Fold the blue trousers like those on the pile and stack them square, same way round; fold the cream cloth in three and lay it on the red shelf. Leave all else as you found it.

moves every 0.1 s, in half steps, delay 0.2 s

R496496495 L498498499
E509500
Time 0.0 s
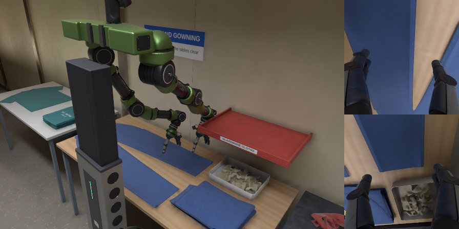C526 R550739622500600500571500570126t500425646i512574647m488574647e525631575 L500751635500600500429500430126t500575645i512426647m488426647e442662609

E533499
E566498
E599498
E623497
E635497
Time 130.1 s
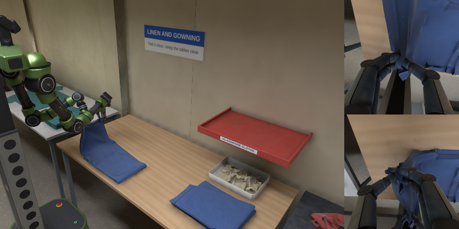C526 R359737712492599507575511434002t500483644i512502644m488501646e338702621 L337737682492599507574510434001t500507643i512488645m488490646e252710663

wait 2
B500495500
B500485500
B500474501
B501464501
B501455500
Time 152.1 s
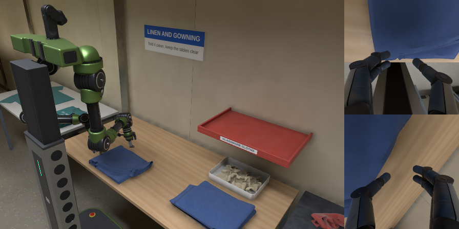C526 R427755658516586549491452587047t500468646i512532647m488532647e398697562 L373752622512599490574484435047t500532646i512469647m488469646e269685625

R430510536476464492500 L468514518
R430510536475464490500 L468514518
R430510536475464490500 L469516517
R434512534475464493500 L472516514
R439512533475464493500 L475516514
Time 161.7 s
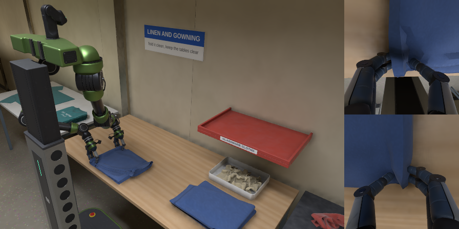C526 R402775671505600496425506566026t500475646i512519647m488516647e392683608 L363775627509599492574488434027t500525645i512481647m488481646e272685617

R505504493t500505500i500494500m500494500 L503504495t500496500i500506500m500505500
R505504493t500499500i500494500m500495500 Lt500496500i500506499m500505500
Rt500499500i500494500m500494500 L502504496t500496500i500507499m500505500
Ri500493499m500494500 Lt500501500i500507499m500506499
Ri500493499m500494499 L500502497t500501500m500507499
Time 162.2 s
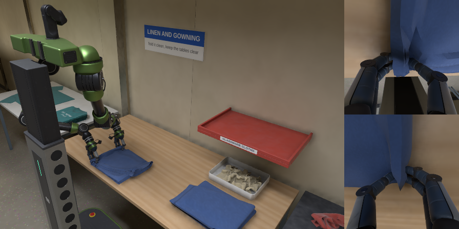C526 R402775670504600496425506566017t500477645i512513648m488509647e393684607 L364775627509599492574488434020t500522645i512485647m488486647e272685618

Ri500493499m500494499 Li500507499
Ri500493499m500494499 L500504497i500507499m500506499
Ri500493499 Li500507499m500506499
Ri500492499 Lt500499500i500507499m500506500
Rt500505499i500493497m500496498 Lt500499500i500508499m500506500
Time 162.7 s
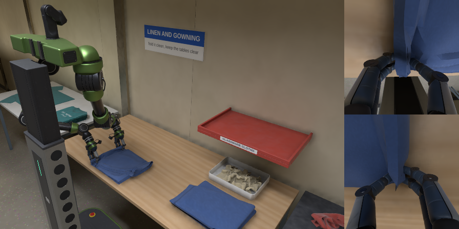C526 R402775670504600496425506566012t500476645i512508648m488502647e393684607 L364775627509599492574488434017t500525645i512490648m488491647e272685618

Rt500517494i500486493m500488494 L500502497i500503499m500507499
Rt500526489i500479488m500481489 Li500505498m500504498
Rt500526488i500478488m500481489 Lt500487496i500512494m500511494
Rm500483490 L500504497t500477491i500520490m500519490
Lt500471487i500524487m500523487
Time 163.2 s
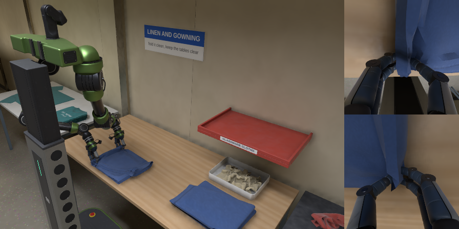C526 R402775670504600496425506566001t500482643i512503646m488497644e393684606 L364774627509599492574488434014t500524645i512493647m488494647e272685618

Lm500520489
Lt500475489
Li500519490
R503500495501500501500 L500502494503500503500
R505494493504500504500 L503498492505500506500
R508488491507500507500 L508490488508500512500
R512478489511500512500 L511482488510500515500
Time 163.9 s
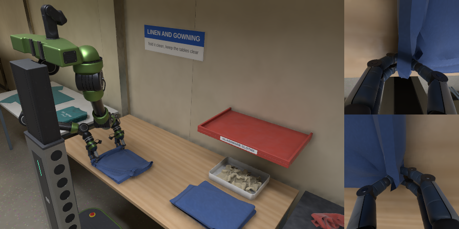C526 R402775670504600496425506566000t500482643i512503646m488497644e393684605 L364774627509599493575489434006t500521644i512497645m488498645e271685619

R512472487513500515500 L512476487515500516500
R511464488517500517500 L509470489517500519500
R507464493517502517500 L507466496519502521500
R504466499517508517500 L500468506520506520500
R504470507517512517500 L493472517520510520500
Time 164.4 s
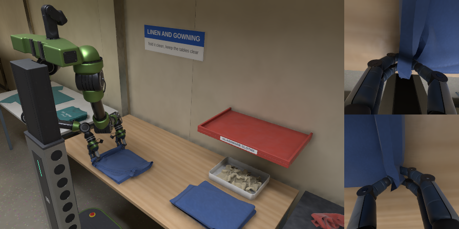C526 R404770669495600505425493566000t500483643i512502646m488497644e396690593 L366770625498600502575503434005t500521644i512498645m488499645e273687629

R503472513517514517500 L487474530520512520500
R503474519517514517500 L484476539520514520500
R503476521516512518500 L479480546520514522500
R504484523515514516500 L477484547519516518500
R503490524515516514500 L477492550516516515500
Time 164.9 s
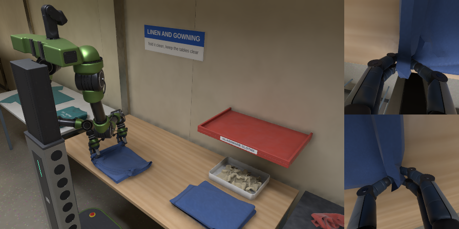C526 R405764671484597518433476570000t500483643i512502646m488497644e398692588 L364764631485597516568522430005t500520644i512497645m488499645e276689631

R503496524512518511500 L477496552513518512500
R503496524509518508500 L478498554512520511500
R504498526509520508500 L478500557511520509500
R506498524510520505500 L480500558509520508500
R506500524510522505500 L482500558508520506500
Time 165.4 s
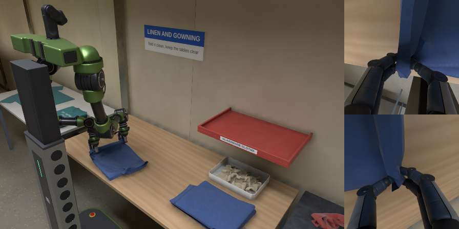C526 R405763677479593528444464575000t500483643i512502646m488497645e400692589 L359763642479593529556536425005t500520644i512497645m488499645e278689626

R506498524510520505500 L484498557510522505500
R506498524511520506500 L485500559511522506500
R507500523510520505500 L485500559511522506500
R507500520510522505500 L488500562511522506500
R510500520510522505500 L489498560511522506500
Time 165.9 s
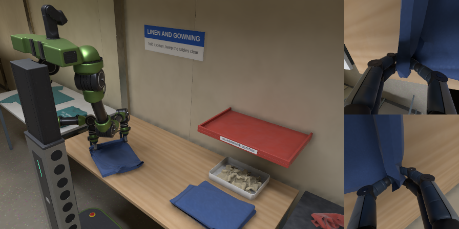C526 R407763683480590538457457580000t500483643i512502646m488497645e400691591 L356763655480590538543543420005t500520644i512497645m488499645e280689619

R509498519510522505500 L491498562512522505500
R510498520511522503500 L492498560512522505500
R510498518511524503500 L495500561512522505500
R510500518512524505500 L497500559512524505500
R512500516511524503500 L498500561511524503500
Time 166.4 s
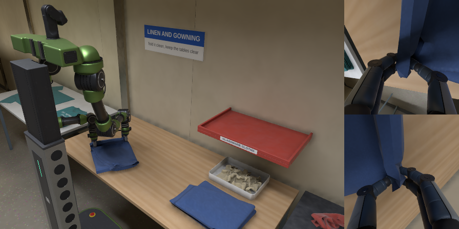C526 R409763688484587547471451582000t500484643i512502646m488497645e401691591 L354763669484587547529550418005t500520644i512497645m488499645e285690615

R513500515511524503500 L501498561511524503500
R515498514508524500500 L504498561510524502500
R513500512507524502500 L505498563507524502500
R513498512506524500500 L506500561506524500500
R515498511503524500500 L509498561504524502500
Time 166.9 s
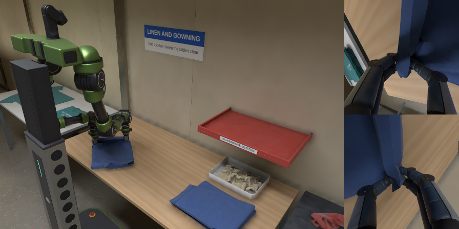C526 R411763691491583555487444582000t500484642i512502646m488497645e402691591 L355763682491583555514556418005t500520644i512497645m488499645e291692613

R518498511503526500500 L513498560504526502500
R519498510500526500500 L515498559503526500500
R519498507500526500500 L518498559501526499500
R518498505500526500500 L521498559500526500500
R518500502500526500500 L524498557501526501500
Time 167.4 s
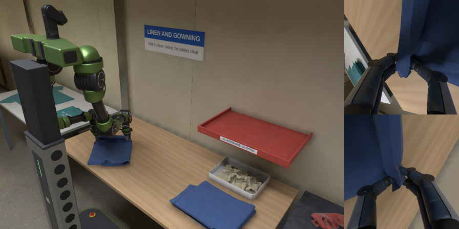C526 R415763694501582557502443582000t500484642i512501646m488497645e402690593 L358763695501582558499558418005t500520644i512497645m488499645e299694616

R520498501500528500500 L528498555501528501500
R523498498500528500500 L531498553501528501500
R524498497501528499500 L535498552500528500500
R524498494501528499500 L538498549500528500500
R524498494500528500500 L541498546501528499500
